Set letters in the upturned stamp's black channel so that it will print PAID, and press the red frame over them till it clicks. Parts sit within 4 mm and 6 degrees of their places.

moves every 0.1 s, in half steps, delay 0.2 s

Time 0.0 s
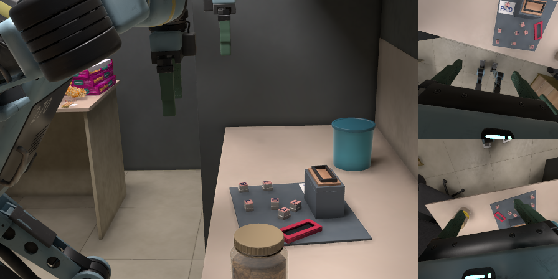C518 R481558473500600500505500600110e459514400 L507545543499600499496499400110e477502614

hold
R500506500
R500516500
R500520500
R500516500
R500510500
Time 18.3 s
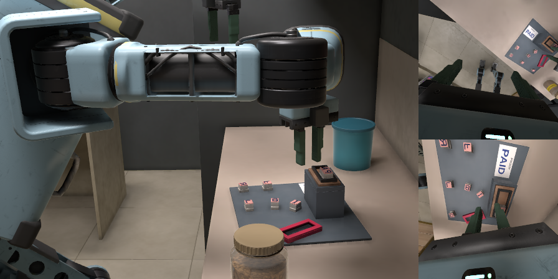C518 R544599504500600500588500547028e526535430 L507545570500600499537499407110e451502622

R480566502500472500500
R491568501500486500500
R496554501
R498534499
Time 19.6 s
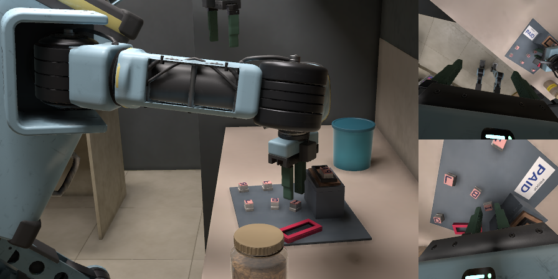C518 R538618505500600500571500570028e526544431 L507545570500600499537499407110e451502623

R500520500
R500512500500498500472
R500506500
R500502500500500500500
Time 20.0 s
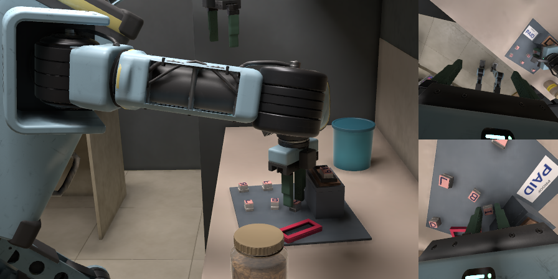C518 R538622505500600500571500571027e526546432 L507545570500600499537499407110e451502623

hold
R500500500
R500490500
R500476500
R500454500e503470497
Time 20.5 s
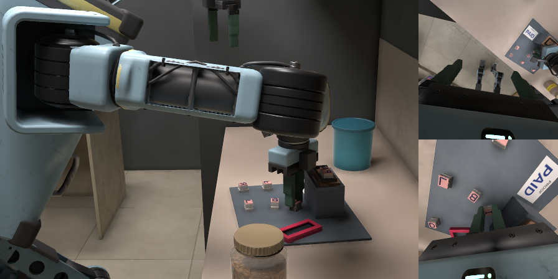C518 R538622505500600500571500571017e526546432 L507545570500600499537499407110e451502623

R500434500
R500418500500506500500
R504412501499514502500
R517426506499532502500
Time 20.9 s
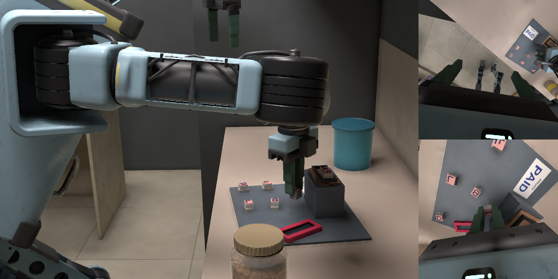C518 R538613505500600500571500571017e526541431 L507545570500600499537499407110e451502623

R533446509500550500500
R547472511500564500500
R556488514502570501500
R551498512501562498500e505498525
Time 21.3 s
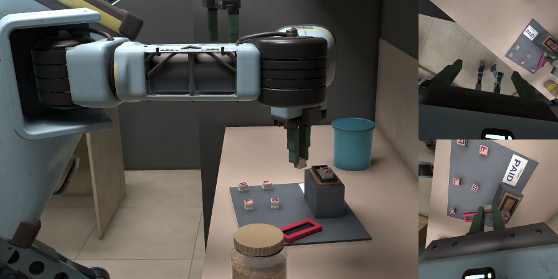C518 R543597506500600500588500547017e527534432 L507545570500600499537499407110e451502622

R541504509501546498500e503496518
R525508506501526498500
R511512504500512500500
R502512501
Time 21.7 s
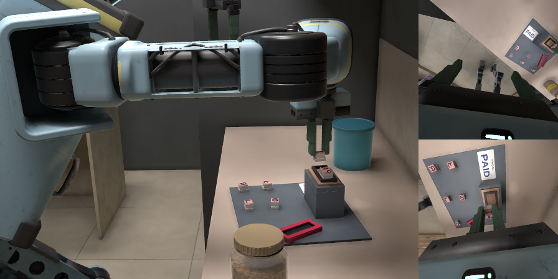C518 R553596508500600500599500511017e527534436 L507545570500600499537499407110e451502622

hold
hold
R500500500
hold
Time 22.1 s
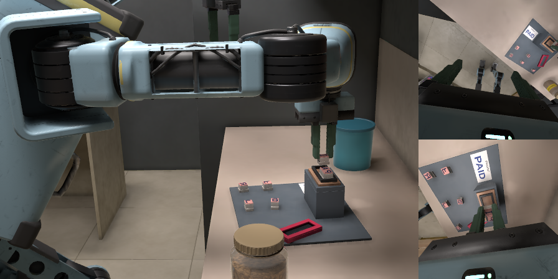C518 R554599508500600500600500505017e527535437 L507545570500600499537499407110e451502622

R500502500
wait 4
R501500498
R499502497500502500500
R499506497
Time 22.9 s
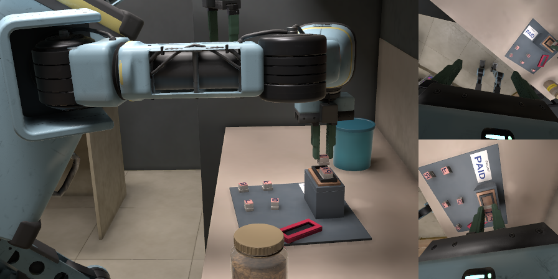C518 R554599508500600500600500505017e527535437 L507545570500600499537499407110e451502623

R499512497
R500518500
R500520500
R500520500
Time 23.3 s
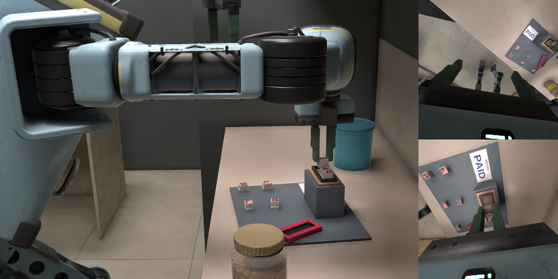C518 R554601508500600500600500505017e527536437 L507545570500600499537499407110e451502623

R500514500
R500508500500500500511
hold
hold
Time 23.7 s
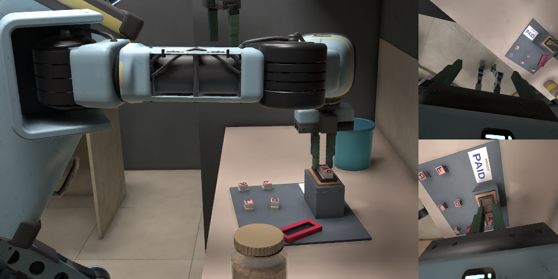C518 R554604508500600500600500505017e527538437 L507545570500600499537499407110e451502623

hold
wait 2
R500490500
R500480500
R500472500
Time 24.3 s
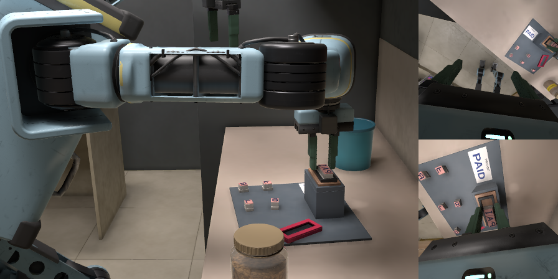C518 R554604508499600500600501505028e527538437 L507545570500600499537499407110e451502622

R498472499500502500500
R488482492500510500500
R478494482500520500500
R464500469500534500500
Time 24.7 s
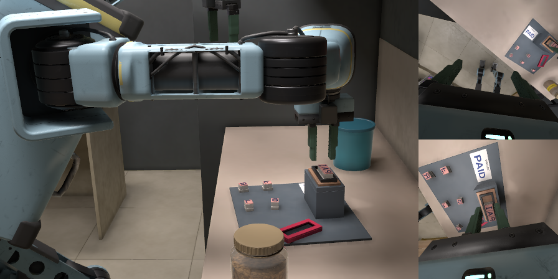C518 R553598507500600500600500501028e527535435 L507545570500600499537499407110e451502622

R449502458500548500500
R433502446500562500500
R426502438500572500500e478494427
R423508435500576500500e474496426
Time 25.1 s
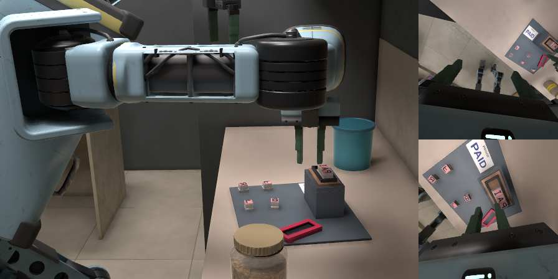C518 R542598499500600500595500468028e525535424 L507545570500600499537499407110e451502623

R420516436500576500500e472504432
R425536440499572502500
R436554445499564502500
R451566458499548502500
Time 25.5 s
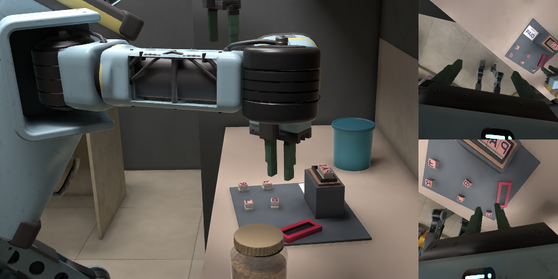C518 R527601487501600500569499427028e520535413 L507545570500600499537499407110e451502623

R464570469500536500500
R480554483500520500500
R492534493500508500500
R498516499
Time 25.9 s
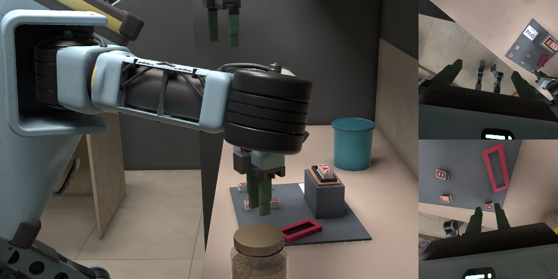C518 R517615479500600500540500408028e515543404 L507545570500600499537499407110e451502623

R500508500
R500502500500500500500
hold
R500500500
